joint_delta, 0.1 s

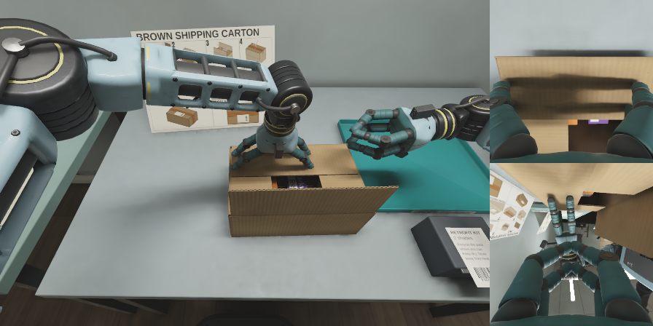R joints 69 74 -79 90 -14 76 -10, 453 -225 219, -5 98 -17, -100 -6 -4, 0, tips 18 -5 129, 19 5 131, -19 5 130, -19 -5 130. L joints 107 0 -111 80 -77 71 -12, 473 -67 117, 14 0 -99, 2 -100 0, 112, tips 19 87 118, 19 -88 118, -19 -88 118, -19 88 118. Torso joints 615. Base. Head 0 52. Camera 128 -2 549, 62 0 -79, 0 -100 0

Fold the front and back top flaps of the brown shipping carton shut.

R496652526680534484449500t500518490i500471481m500472481r500528481 L498498497499496497502500t500501500i500500500m500501500r500499500 B500500500
